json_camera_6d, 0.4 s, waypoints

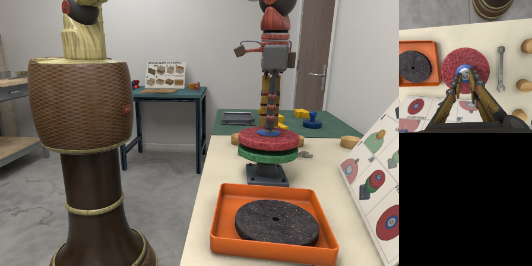R 174 -33 712, 0 96 28, 15 -28 95, 18. Camera 324, 0 -96 -28
{"arm": {"position": [0.174, -0.033, 0.712], "rotation": [-0.989, -0.040, 0.140, 0.146, -0.280, 0.949], "gripper": 0.018}}

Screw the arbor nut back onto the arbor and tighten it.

{"arm": {"position": [0.175, -0.033, 0.712], "rotation": [-0.529, -0.248, 0.812, 0.849, -0.153, 0.506], "gripper": 0.009}}
